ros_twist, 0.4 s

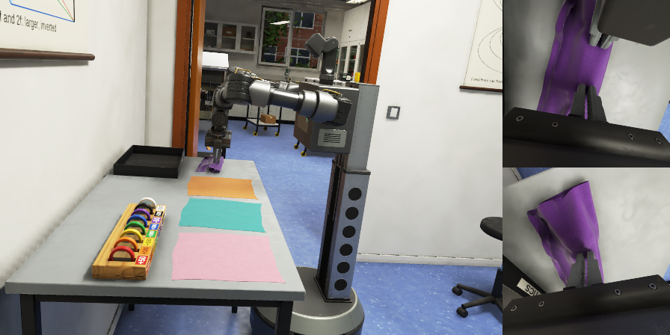R 499 -80 41, 1 23 -97, -100 5 0, 6. L 505 5 40, -1 -23 -97, -100 5 0, 6. Base. Camera 546 1766 464, -11 -96 -25, -99 9 9

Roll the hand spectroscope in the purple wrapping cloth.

right_twist: {linear: {x: -0.020, y: -0.001, z: -0.002}, angular: {x: 0.00, y: 0.00, z: 0.00}}
right_gripper: {position: 0.008}
left_twist: {linear: {x: -0.020, y: 0.001, z: -0.001}, angular: {x: 0.00, y: 0.00, z: 0.00}}
left_gripper: {position: 0.008}
cmd_vel: {linear: {x: 0.000, y: 0.000}, angular: {z: 0.000}}
